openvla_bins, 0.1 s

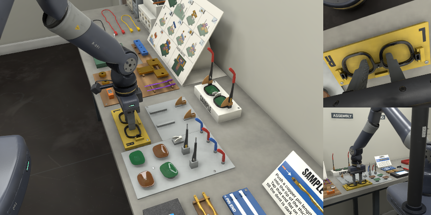R -100 45 969, 4 78 62, -34 -58 74, 35. Base. Camera 657, -3 -78 -62

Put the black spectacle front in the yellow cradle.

128 128 128 128 128 128 87 128 128 128
